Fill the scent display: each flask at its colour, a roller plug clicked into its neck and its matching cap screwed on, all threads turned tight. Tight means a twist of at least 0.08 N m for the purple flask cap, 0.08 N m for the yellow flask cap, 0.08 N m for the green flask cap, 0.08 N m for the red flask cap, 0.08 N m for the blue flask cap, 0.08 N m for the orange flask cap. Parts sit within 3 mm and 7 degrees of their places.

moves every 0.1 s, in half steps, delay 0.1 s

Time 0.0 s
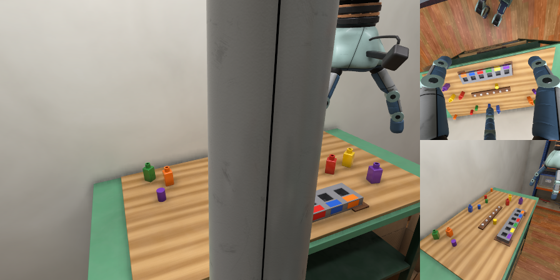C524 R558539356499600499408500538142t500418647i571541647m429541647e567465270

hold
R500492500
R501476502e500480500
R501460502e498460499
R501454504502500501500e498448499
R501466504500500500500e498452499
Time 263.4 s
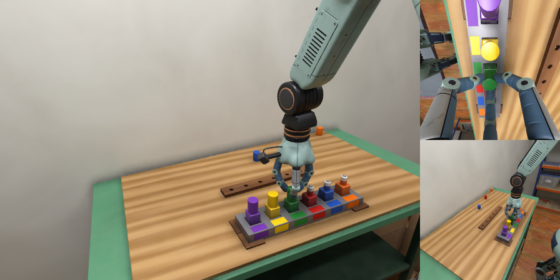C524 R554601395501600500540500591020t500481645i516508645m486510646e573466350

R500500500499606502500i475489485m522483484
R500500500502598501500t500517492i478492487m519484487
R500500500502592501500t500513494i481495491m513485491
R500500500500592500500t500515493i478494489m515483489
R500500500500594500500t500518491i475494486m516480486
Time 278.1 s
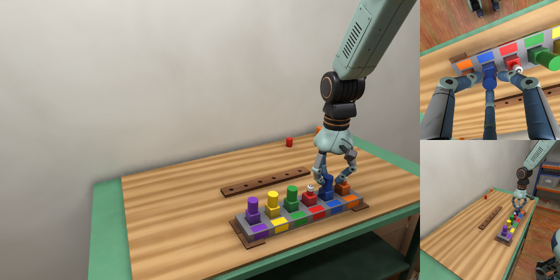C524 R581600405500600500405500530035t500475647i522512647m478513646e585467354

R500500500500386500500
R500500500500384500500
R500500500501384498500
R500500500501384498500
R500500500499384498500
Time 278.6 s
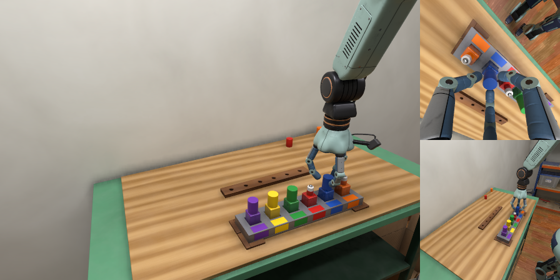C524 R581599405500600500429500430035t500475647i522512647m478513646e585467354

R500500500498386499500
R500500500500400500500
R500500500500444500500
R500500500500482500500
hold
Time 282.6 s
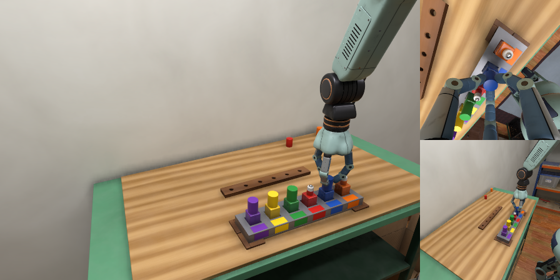C524 R581600404500600500527500404020t500484646i515509646m484510646e585467354

R500500500500504500500t500518491i477487486m522485486
Rt500514493i482490490m518488489
hold
Rt500511495i486492493m514491492
R500500500500494500500t500504499i495497498m505497498
R501500498500486500500t500499500i501500500m499500500
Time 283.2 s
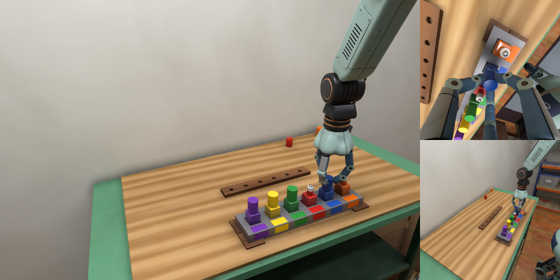C524 R581600404500600500526500403021t500483646i516510646m483510646e585467354

R499498498498464499500t500497500i502501500m497502500
R499498498498436499500t500496500i504502500m496502500
R500500500500410500500t500493500i505503500m495503500
R500500500500394500500m497502501
R500500500501386498500t500497500i502501500m499501500
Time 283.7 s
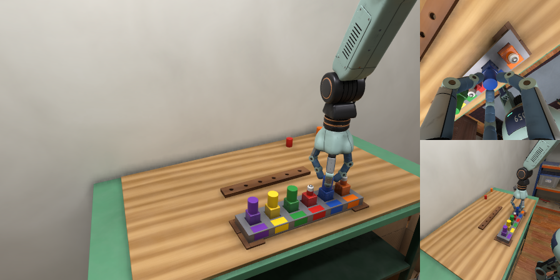C524 R581600404500600500573500432032t500476647i520512647m478513646e585467354

R500500500501386498500i501500500
R500500500498386499500
R500500500498384499500
R500500500500386500500
R500500500500386500500
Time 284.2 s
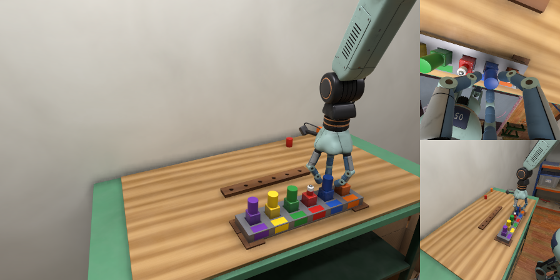C524 R580600404500600500595500532035t500475647i522513647m478513646e585467354

R500500500498386499500
R500500500498386499500
R500500500500384500500
R500500500500386500500
R500500500500386500500
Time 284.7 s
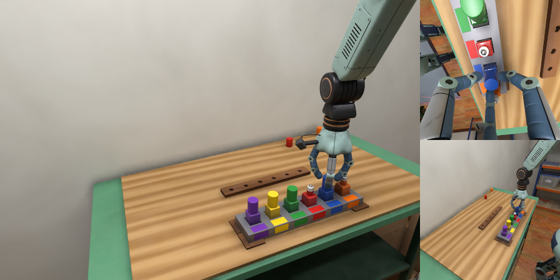C524 R580600404500600500517500599035t500475647i522513647m478513646e585467354

R499500502498384499500
R500500500498386499500
R500500500500384500500
R500500500500386500500
R500500500500386500500
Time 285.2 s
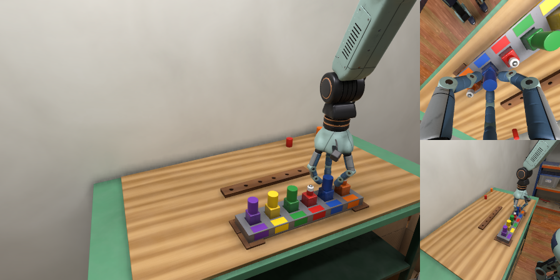C524 R580600404500600500421500562035t500475647i522513647m478513646e585467354

R500500500500384500500
R500500500501384498500
R500500500501386498500
R500500500500386500500
R500500500498386499500
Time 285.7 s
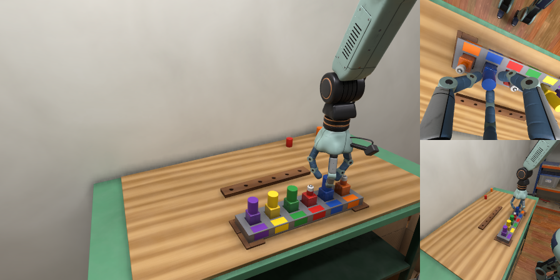C524 R580600404500600500408500460035t500475647i522513647m478513646e585467354

R500500500498386499500
R500500500500386500500
R500500500500394500500
R500500500500434500500
R500500500500476500500
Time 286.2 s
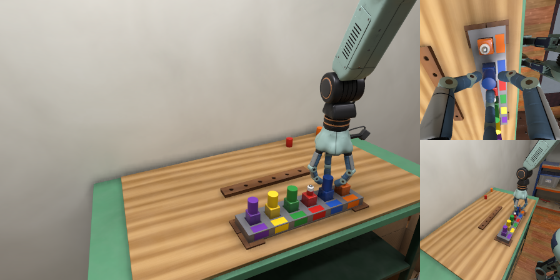C524 R580600404500600499485499401035t500475647i522513647m478513646e585467354

hold
hold
R500500500502506501500t500506500i495497500m503498500
R500500500502510501500
R500500500502516501500t500506500m503498501
